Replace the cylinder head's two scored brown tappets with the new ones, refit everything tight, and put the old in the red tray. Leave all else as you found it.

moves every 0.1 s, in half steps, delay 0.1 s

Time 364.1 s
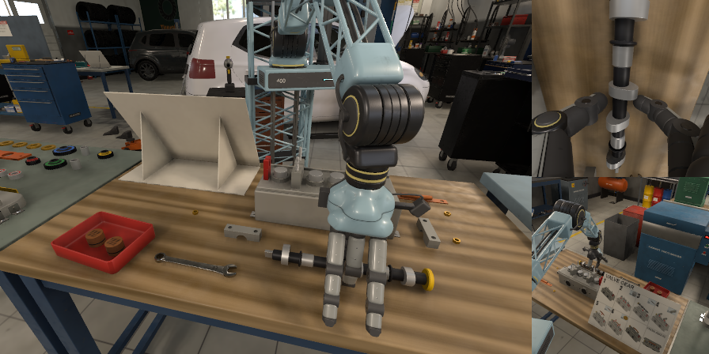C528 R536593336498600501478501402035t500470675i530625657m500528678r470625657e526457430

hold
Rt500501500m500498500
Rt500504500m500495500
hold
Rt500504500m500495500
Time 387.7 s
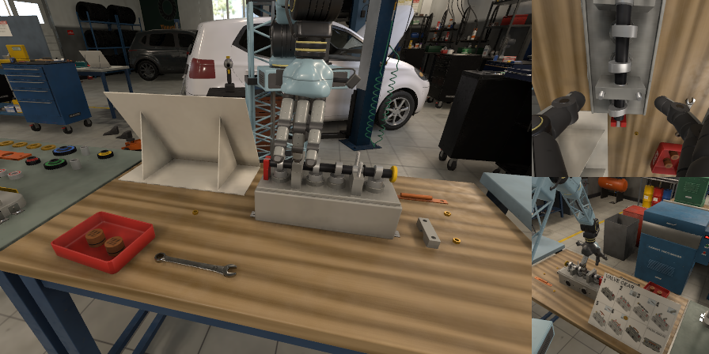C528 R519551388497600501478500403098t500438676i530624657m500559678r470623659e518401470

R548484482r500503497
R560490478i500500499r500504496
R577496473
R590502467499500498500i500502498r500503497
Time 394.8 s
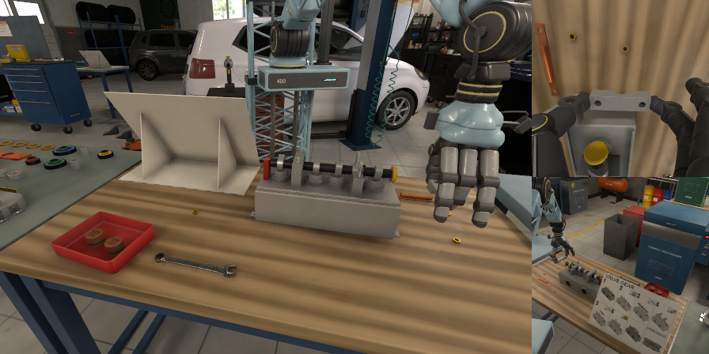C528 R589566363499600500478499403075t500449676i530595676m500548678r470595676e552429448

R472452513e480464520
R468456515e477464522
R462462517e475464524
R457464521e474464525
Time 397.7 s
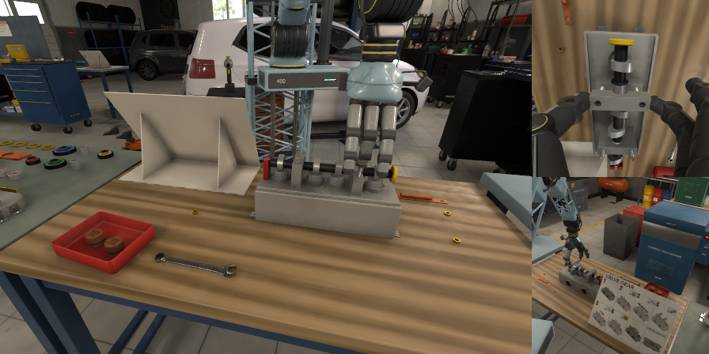C528 R551553380499600499478499403075t500449676i530595676m500548678r470595676e531406465

R500514500
R500520500
R500520500
R500518500
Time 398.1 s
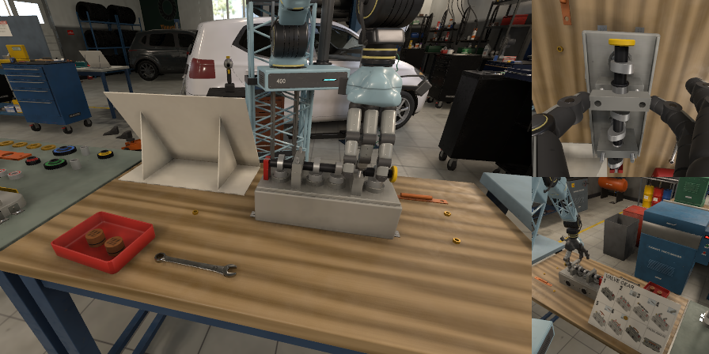C528 R551556380499600499478499403075t500449676i530595676m500548678r470595676e531407464

R500518500
R500518500
R500516500
hold
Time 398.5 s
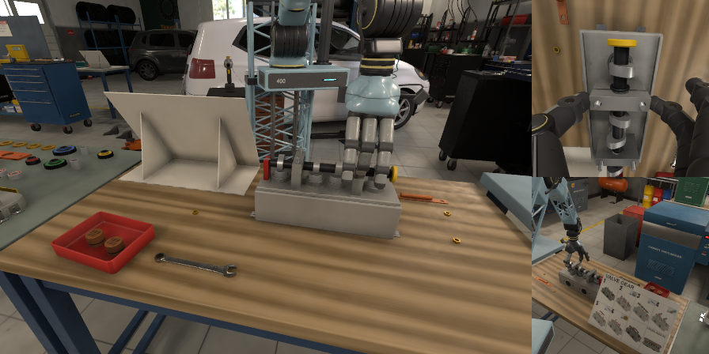C528 R551560380499600500478499403075t500449676i530595676m500548678r470595676e532409462

hold
hold
R498500501t500513499m500481498
Rt500499500m500499500
Rm500501500
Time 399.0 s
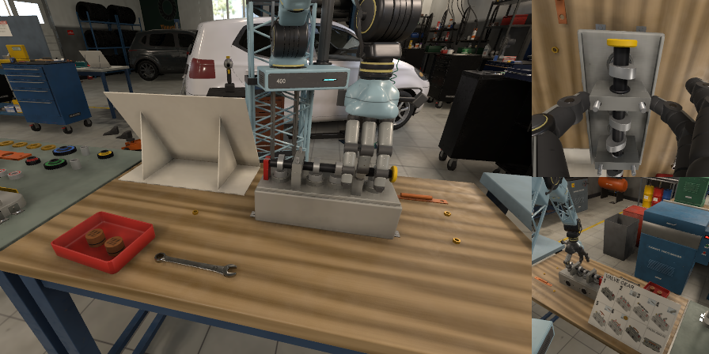C528 R551561380499600499478499403076t500449676i530595676m500548678r470595676e532410461

hold
Rt500499500
Rm500501500
Rt500498501m500502500
R500498500
R500486500m500501500
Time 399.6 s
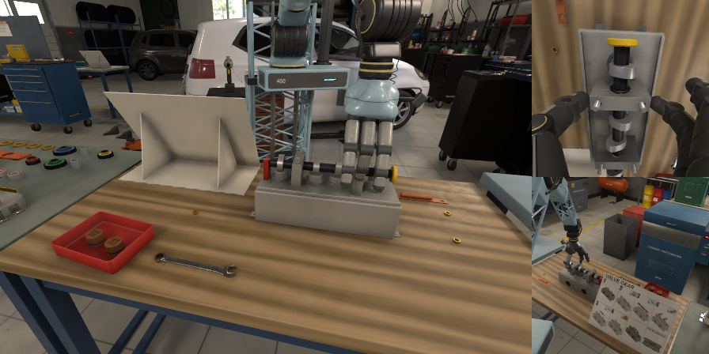C528 R551561380499600499478499403082t500446676i530595676m500551678r470595676e532410461

R500474500t500494500i500514493m500504500r500514492
R501466502t500491500i500517491m500507500r500520489
R500468500t500491499i500516490m500507500r500520488
R500480500i500516489r500516489
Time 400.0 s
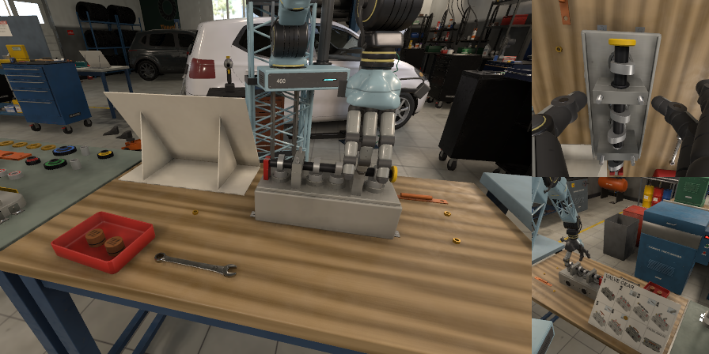C528 R551556381499600499478499403094t500439677i530609669m500556678r470610668e532408463

R500492500i500513490r500511492
Rt500500499i500509493r500507494
Rt500502500i500503497
Ri500504496m500501500r500503497
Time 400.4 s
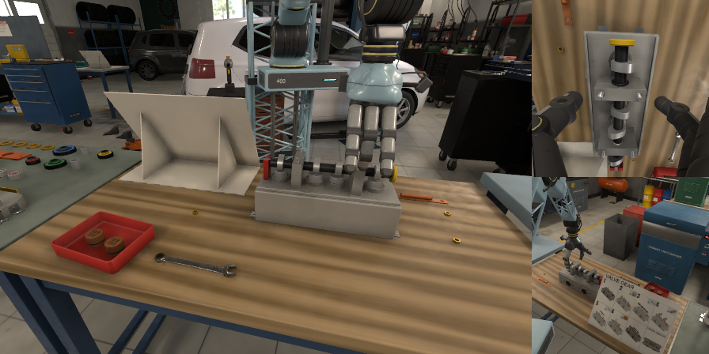C528 R551554380499600499478499403100t500435676i530621660m500559678r470622659e531406465

Rt500497501m500505501
Rt500488503i500505496m500515502
Rt500479502m500523501
Rt500476499i500503497m500520500
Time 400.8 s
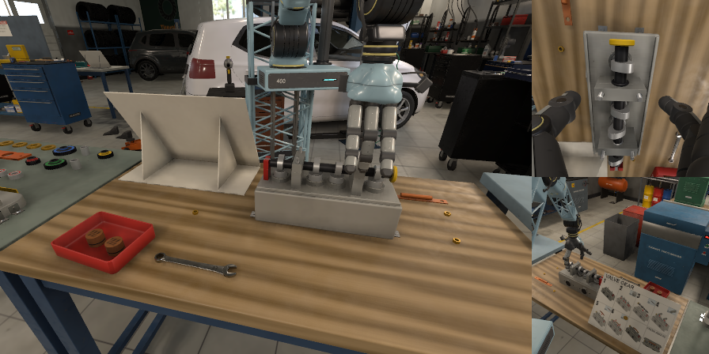C528 R551554380499600499478499403118t500429678i530623658m500570680r470622659e531406465

Rm500516498
hold
Rt500496499
hold
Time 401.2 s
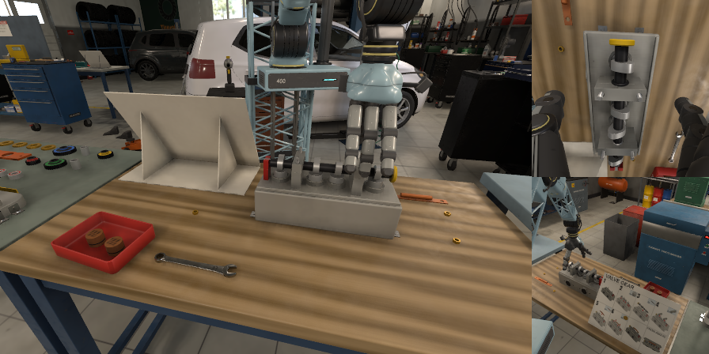C528 R551554380499600499478499403152t500409676i530625657m500590678r470622659e531406465

R500498500t500501500m500498500r500502498
R500494500t500505500m500495500
R504488502t500508500m500492500
R508484503t500510500m500490500r500503497
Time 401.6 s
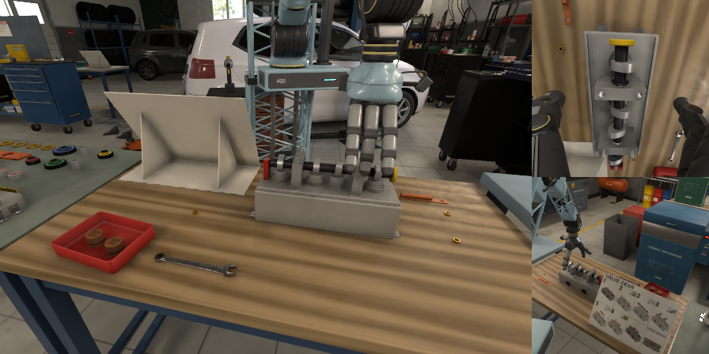C528 R551553380499600499477499403151t500412676i530625657m500586678r470622660e531406465

R514486507t500510499m500490499
R521488509t500509499m500490499
R525492510498500501500t500507500m500490500
R533494514t500506500m500490500
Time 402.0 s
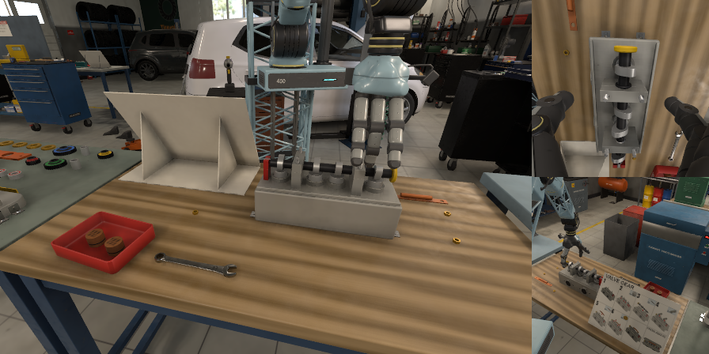C528 R554551382499600499477499403128t500422676i530625657m500574678r470621660e533405467

R541498517497500500500t500506500m500489500
R551502520497500500500t500507499m500489500
R559506523t500508499m500489500
R569508528497500503500t500508499m500489500
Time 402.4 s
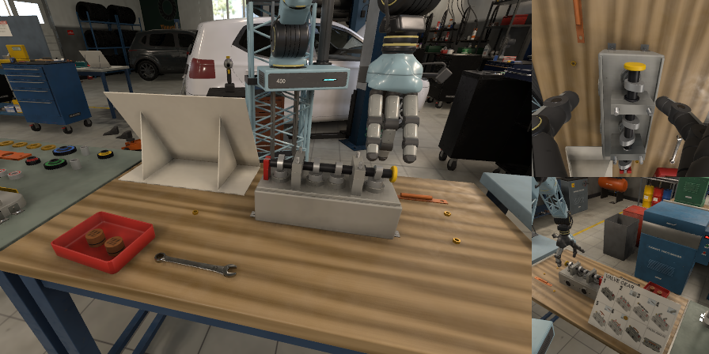C528 R562550385499600497477497403108t500430676i530625657m500561678r470621660e537403469

R573508530496498501500t500508500m500489500
R567508526t500509500m500488494
R558506521497500500500t500510500m500488489
R550508518t500510500m500489485
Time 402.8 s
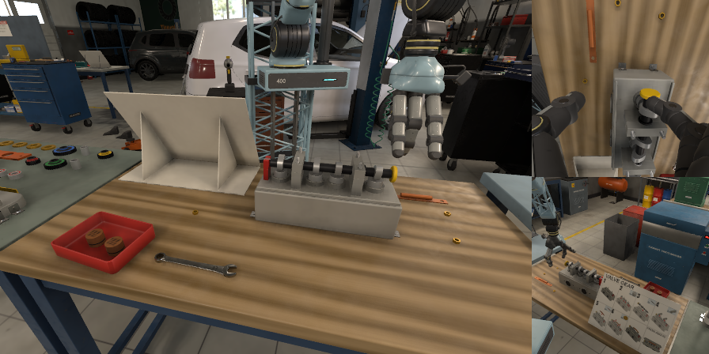C528 R576552390498600495478495403084t500439676i530625657m500546676r470621660e545403472

R547508518498500501500t500509500m500491488e522502505
R541512517498500501500t500509496m500491493
R538514517497500500500t500510491m500490497
R537514516t500511486m500494499
